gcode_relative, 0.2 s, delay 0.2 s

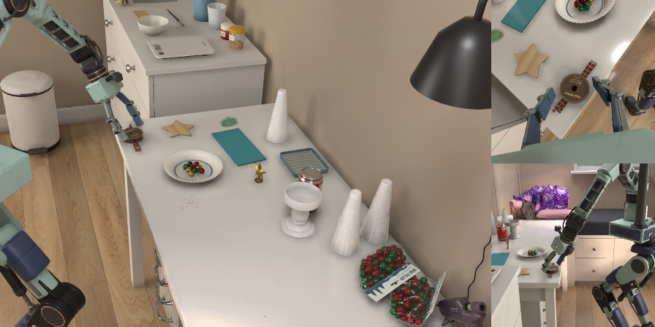R 106 588 36, 53 5 -84, 9 -100 0, 89. Camera 1040 -737 995, -31 77 -56, 91 41 6

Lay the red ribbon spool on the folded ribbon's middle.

G91 G1 X-1.7 Y-9.8 Z37.7
